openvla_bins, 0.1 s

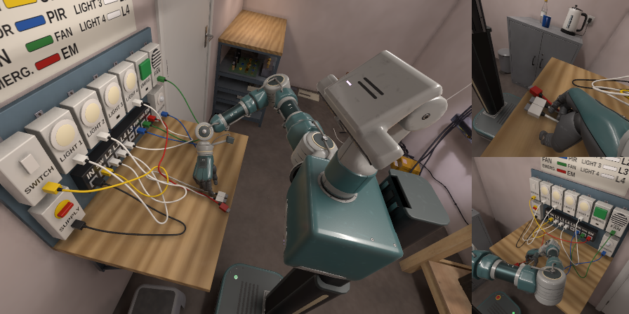R -88 121 876, 20 75 64, -21 67 -72, 24, tips 15 20 124, 15 74 126, 6 44 75, -10 40 66, -21 39 59. Base. Camera 738, 15 -69 -71

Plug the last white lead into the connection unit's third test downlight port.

128 130 125 128 128 128 64 128 128 128 128 128 128 128 128 128 128 128 128 128 128 128 128 128 128
